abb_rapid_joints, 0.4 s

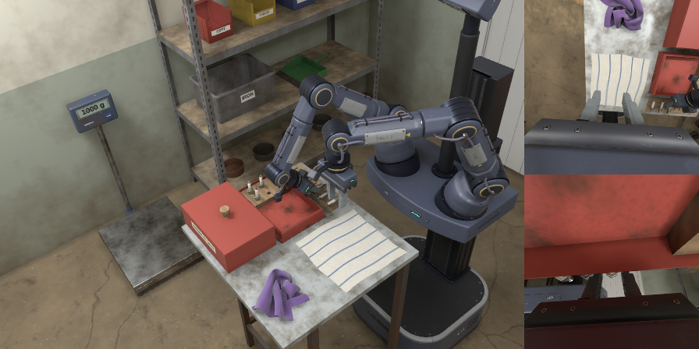R joints -1 52 -20 92 -11 78 -3, 343 -284 28, -71 0 -71, 0 -100 0, 30. L joints -30 38 -2 62 -17 90 30, 514 38 309, 0 0 -100, 0 -100 0, 36. Torso joints 499. Base. Camera 1198 813 1301, -38 -66 -65, -82 57 -9
T_ROB_R: MoveAbsJ [-0.8,52.1,-19.6,92.3,-11.2,78.5,-3.0], vmax, fine, tool0;
T_ROB_R: g_MoveTo 30.1;
T_ROB_L: MoveAbsJ [-29.8,38.4,-1.5,61.9,-16.6,89.9,30.1], vmax, fine, tool0;
T_ROB_L: g_MoveTo 35.7;
Set_torso [499.3];
Set_base [0.0,0.0,0.0];

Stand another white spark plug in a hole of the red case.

T_ROB_R: MoveAbsJ [-0.7,52.3,-19.6,92.4,-11.2,77.8,-3.0], vmax, fine, tool0;
T_ROB_R: g_MoveTo 0.1;
Set_base [0.1,0.1,0.0];
